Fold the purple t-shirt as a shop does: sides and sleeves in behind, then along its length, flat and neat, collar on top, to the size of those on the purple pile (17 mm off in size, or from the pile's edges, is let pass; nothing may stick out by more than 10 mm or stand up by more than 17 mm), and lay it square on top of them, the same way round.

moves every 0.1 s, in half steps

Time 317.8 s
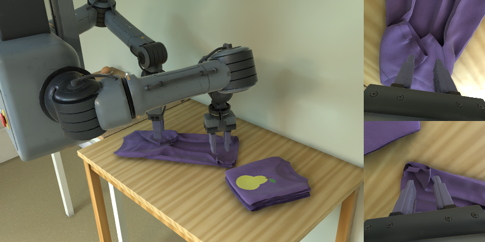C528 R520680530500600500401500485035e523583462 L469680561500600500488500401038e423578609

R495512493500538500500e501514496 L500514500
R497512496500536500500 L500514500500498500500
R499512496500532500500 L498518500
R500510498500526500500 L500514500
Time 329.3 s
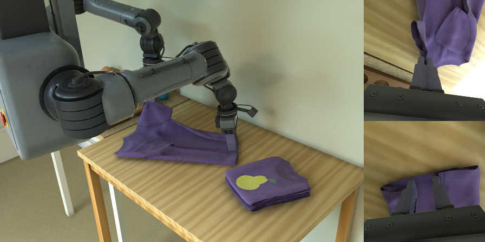C528 R534691553514599500481503402031e508588489 L463661590494599484462483409003e399567617

R499488518506498499500
R497482519506498499500
R497476519506500499505
R495476519506500499500
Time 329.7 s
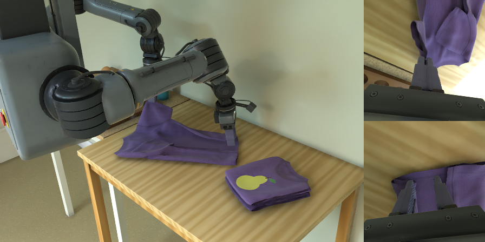C528 R533687557515599505482508402036e508586488 L463661590494599484462483409003e399567617

R495480519
R495486517502500500500
R495490517
R496494515
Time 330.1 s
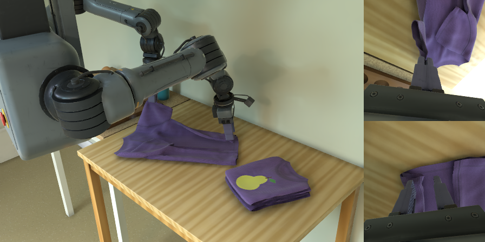C528 R532684561516599507482510402036e506584490 L463661590494599484462483409003e399567617

R496498513
R498500511
R500498510
R499498506
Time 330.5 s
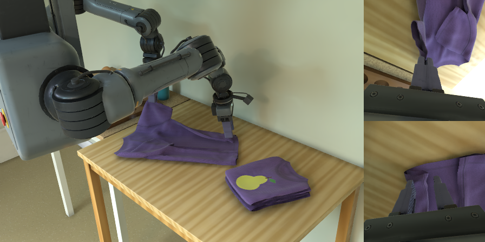C528 R532683564515599507482510402036e504585492 L463661590494599484462483409003e399567617

hold
hold
hold
R500506500
R500510500500500502500
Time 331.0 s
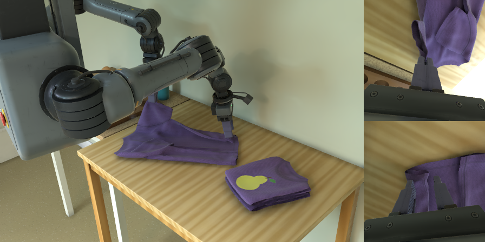C528 R531683564516599507482510402036e504585493 L463661590494599484462483409003e399567617

R500514500501500504500
R500518500499500504500
R500520500499500504500
R500518500499500504500
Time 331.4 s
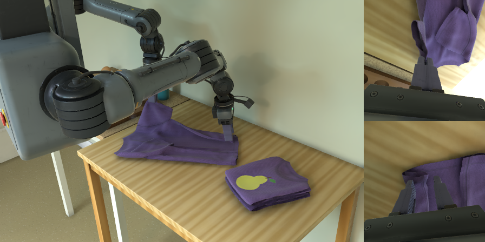C528 R531687564512599506482509402036e503589494 L463661590494599484462483409003e399567617

R502518502501500504500
R500518502501500504500
R500514500499500504500
R500512500e493520505
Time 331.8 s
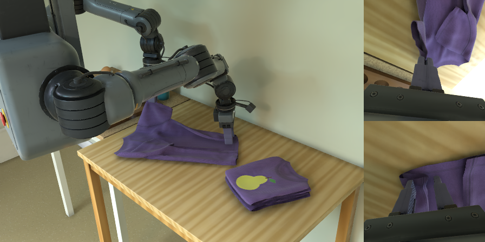C528 R532691564509599506482508402036e501592495 L463661590494599484462483409003e399567617

R500508500500500502500e500516502
hold
hold
R500500500500500500495
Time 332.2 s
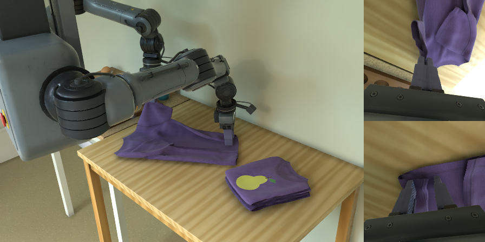C528 R532692564508599506482508402036e501594495 L463660590494599484462483409003e399568617

hold
hold
hold
hold
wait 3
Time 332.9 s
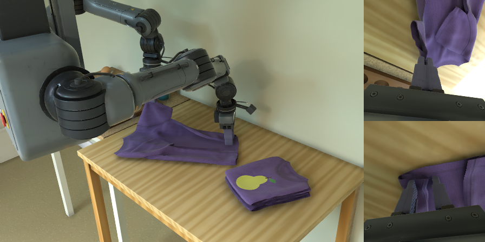C528 R532692564508599506482508402031e501594495 L463661590494599484462483409003e399568617

R500500500500500500497
hold
hold
R500500502
R501500504502500500495
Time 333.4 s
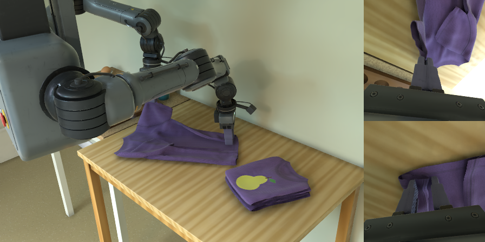C528 R532692564508599506482508402028e501594495 L463661590494599484462483409003e399568617

R501500506
R501500504502500500495
R499500506
R501500506502500500495
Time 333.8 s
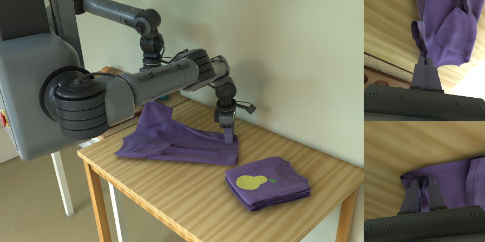C528 R532692565509599508482509402018e501594495 L463661590494599484462483409003e399568617

R501500506504500499500
R501500504504500499496
R501498504
R501498506504498499497
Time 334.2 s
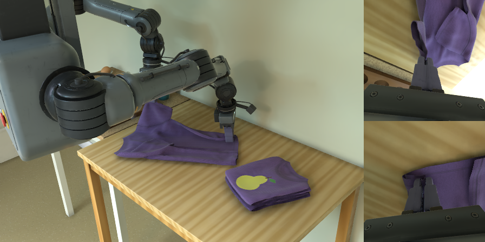C528 R532692566509599510482511402009e501594495 L463661590494599484462483409003e399568617

R501500506506498499500
R503500504504500499497
R501500504
hold
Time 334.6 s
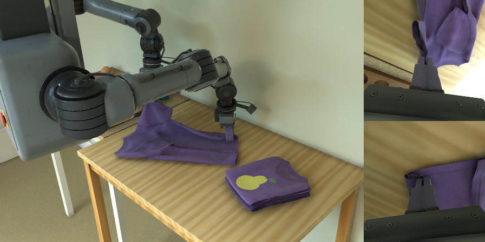C528 R532692567509599513482514403002e503594493 L463661590494599484462483409003e399568617

R500500500500500500505
hold
hold
hold
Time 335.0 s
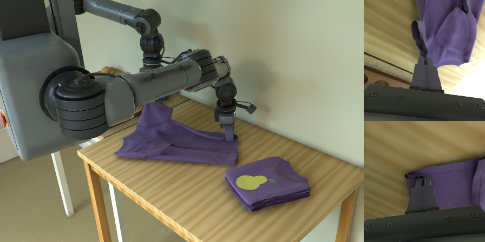C528 R532692567509599513482514403002e503594493 L463661590494599484462483409003e399568617

hold
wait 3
R500496502
R503490504
R507484507500500498500
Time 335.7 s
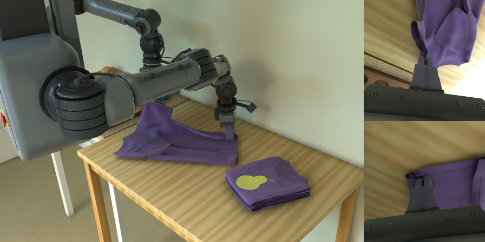C528 R533690568509599513482514403002e503594494 L463661590494599484462483409003e399568617

R509482507
R507480507
R509480507500500498500
R507484505
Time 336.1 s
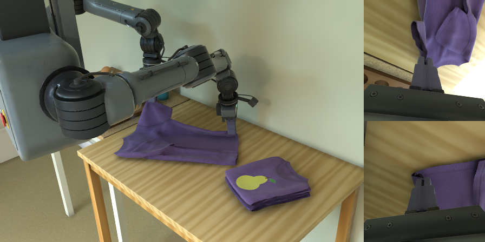C528 R535686569511599512483514403002e501592495 L463661590494599484462483409003e399568617

R503490504
R503494504
hold
R500500500
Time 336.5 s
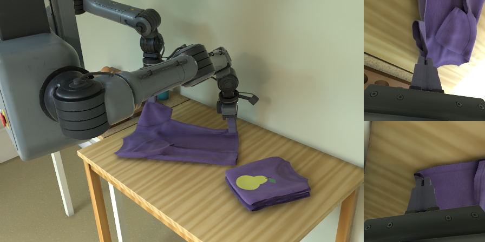C528 R535685570511599512483514403002e500591496 L463661590494599484462483409003e399568617

hold
hold
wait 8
R500498500502500500500 L499500494502502500500
R502496498 L498500486506502499500
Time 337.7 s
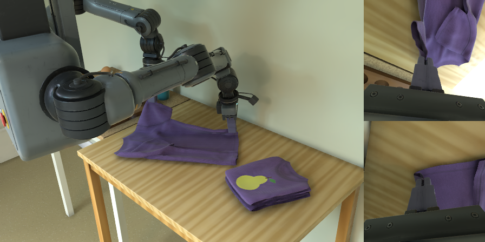C528 R535685570511599513483515403002e501591495 L463661590494599485461484409003e399568617

R503494495502500500500 L497500480508502497500
R501494496504500499500 L495500481508502497500
R501496496 L495500481508502497500
R501496494504500501500 L496500476510502496500
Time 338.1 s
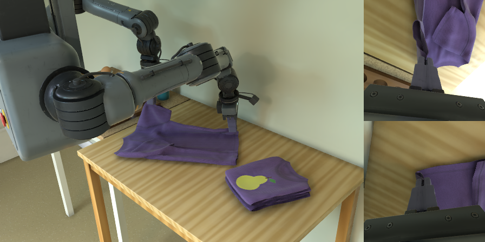C528 R535684569512598515483517403002e504589492 L462661585496599491460490409003e400567617

R501496494 L496500474511502496500
R503496491504500499500 L495500472511502496500
R501496492504500499500 L495498472511502494500
R501496492506500501500 L495498472511502494500
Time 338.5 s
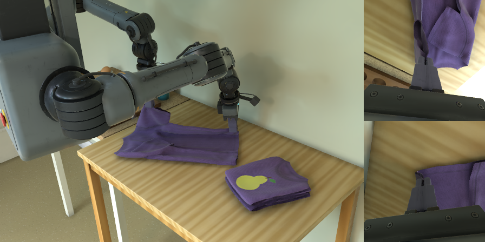C528 R536683567511598518483520404002e508588488 L461660580500600499458499409003e402566616

R501498492506500501500 L495500470511502496500
R503498491506500499500 L495502468513502496500
R501500492506500499500 L492506467513502494500
R500500490508500501500 L492510467513502494500
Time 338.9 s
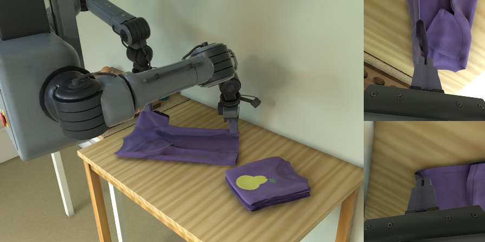C528 R536682565512597522483524405002e512587483 L459661573504600509457510410003e408564613

R500502488508500501500 L494516465513502494500e547492478
R500502486508498499500 L496522462511504494500e552494473
R498504486510498500500 L494526466513504494500e559490466
R498504488510500500500 L493528469513502494500e564486457
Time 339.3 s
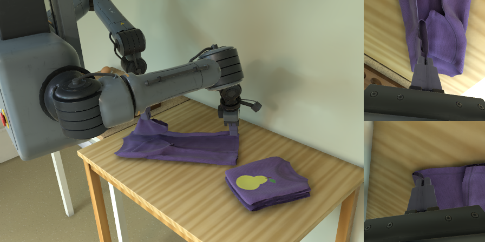C528 R536683563511595529483531406002e517587475 L458666565509598518456521413003e419562607

R500504486508500501500 L495526470513502494500e563494455
R500504488508500501500 L495526472513502494500e562508457
R500506488508500499500 L496528474511502494500e559514455
R498508488508500499500 L496530476511504494500e560506447
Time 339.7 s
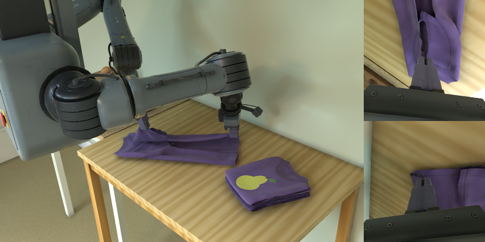C528 R536684560512593535483536408002e521588468 L457672559514595527456531416003e433563597

R498510488510500500500 L495532481511504494500e560500437
R498510488508500501500 L495532483511502494500e557510440
R498510488508498501500 L497530482509502494500
R499510492508498499500 L498526486509502494500
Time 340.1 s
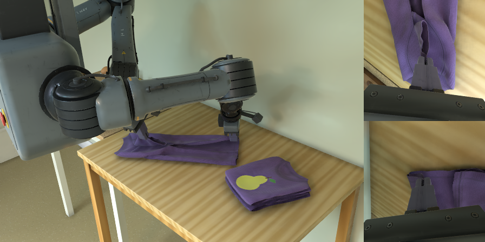C528 R535686557511591541484542411002e523590462 L456679555519592534456539419003e445566585

R499510492506500501500 L498526490510502496500e537520453
R499510492506500501500 L499524492508504497500e531512454
R499510492506500501500 L499520492506504497500e526508453
R499510494506500501500 L499518492506502497500e525508455
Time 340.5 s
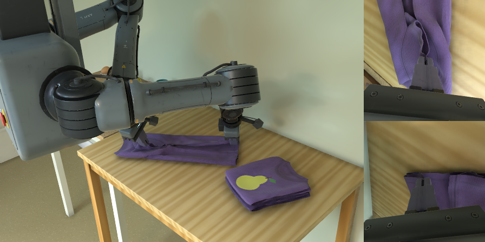C528 R535688556511589545484546413002e524592458 L456684553523589539455545423003e452569574

R499510496506500501500 L499518494506502497500e520514464
R499508496504500501500 L499516496504502497500e514520473
R499508496504500501500 L499514496504502497500e512518478
R500506498504500501500 L499512496504502497500
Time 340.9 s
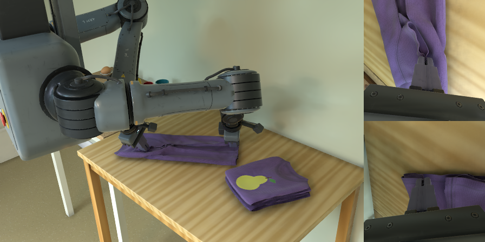C528 R535690555510587548483549415002e525594455 L455687552525587542455549425003e456573568

L500508498
hold
hold
hold
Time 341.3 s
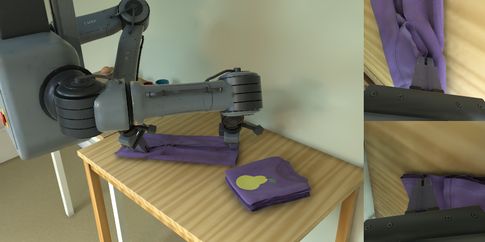C528 R535691555510587549483550415002e525594454 L455688551526587542455550426003e457574567

R499500494
R498500490 L502500498502500500500
R500500488
R500500490500500500513 L499500496500498500513
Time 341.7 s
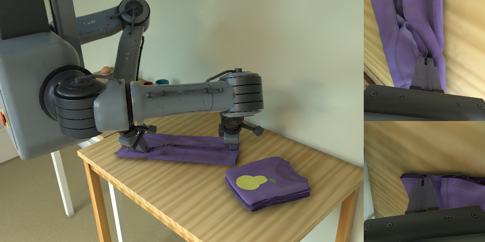C528 R534691553510587549483550415002e526594453 L456688551526586543455550426003e457574566

R499498494496498503500 L497498496498498500500
R497496496492498503525 L497496496496500503525
R499492496486500502500 L497494494493500505500
R499494492478500504500 L497494492489500506500
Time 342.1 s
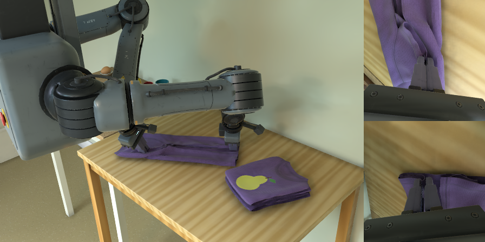C528 R534690551508589544483545412016e525592455 L455688550524588541455547424011e456573568

R498496490474500504500 L494496491487500508500
R498498488474500504500 L494496489485500509500
R498500488478500504500 L496498487487500506500
R498502490484500503500 L496502490489498506500
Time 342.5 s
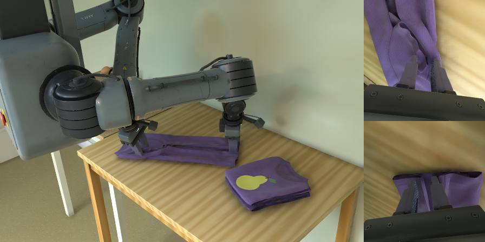C528 R534689549505596527482528406027e522589464 L454687548519593532452537420028e452570576

R498502488486500502500 L496502490489498508500
R498502488486500502500 L496502489487498506500
R498502490484500503500 L496502489487496506500
R496502489484500503500 L492502487487496508500
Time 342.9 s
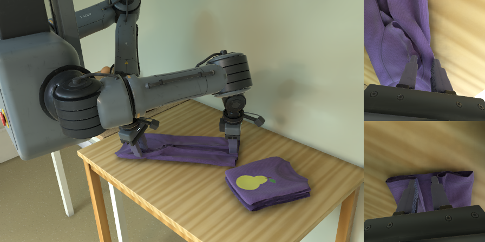C528 R533690547503599517481517403027e520588469 L453687545513596523453527416028e448570583

R496500487486500502500 L493500485487498506500
R498500486486498502500 L493500485489496506500
R498500488488498502500 L493500483489496506500
R498498488490498502500 L493500481489496506500
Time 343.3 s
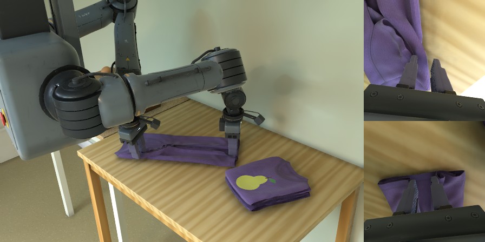C528 R532690544501600507482507402027e518587474 L451687542508599515454517413028e445571587

R500498486490496502500 L493498483489494506500
R497496484490496502500 L496498487489494506500
R496492487492492501500 L499492492490492504500
R496486487496488501500 L501484496492490503500
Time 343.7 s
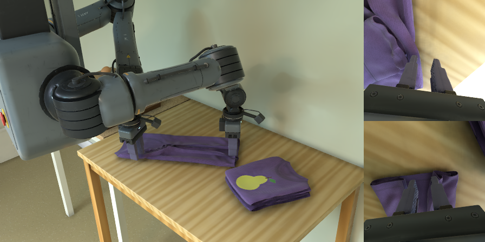C528 R532689541500600500486500401027e517586476 L450687539503600507458508410028e442571591

R496480487500486500500 L506472499494488503500
R496474487500484500500 L506464501494486501500
R494468487500484500500 L507460503494486501500
R494468487500484500500 L509458505494488503500e474466513
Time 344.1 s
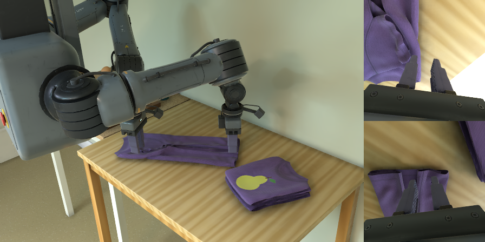C528 R531683538500600500497500400027e519581472 L452679539502600503467504406028e437566595

R496470489500484500500e504468485 L511462506494488503500
R496474490500482500500 L510468509496486503500
R495476493500480500500 L510474512498484500500
R495480493498480500500 L515478514500484500500
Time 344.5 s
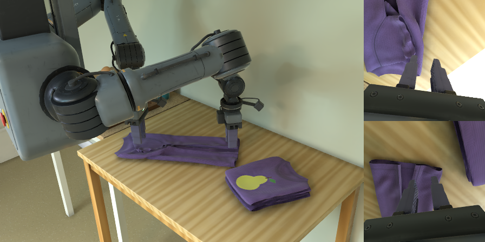C528 R530677536500600501511500401027e519575469 L454672541500600500477500403028e432561598

R497482492498480500500 L515482518500484500500
R497482492500480500500 L518482523500484500500
R497484494500480500500 L521482527500484500500
R497486494500480500500 L521484527500484500500
